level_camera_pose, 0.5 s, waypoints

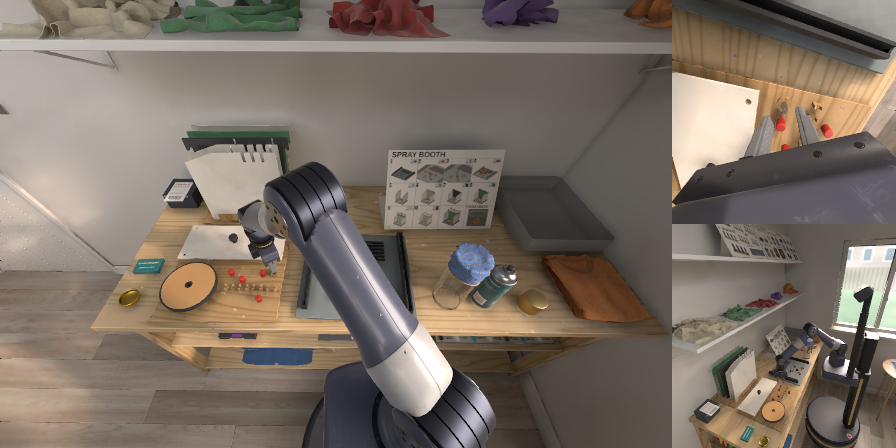R -207 710 452, 0 100 -1, 49 -1 -87, 34. Base. Head 0 49. Camera 785, 0 75 66, 100 0 0
R448677363500600499549499413034 B500500500 E500500

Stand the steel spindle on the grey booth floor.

R449686363501600499549499413034
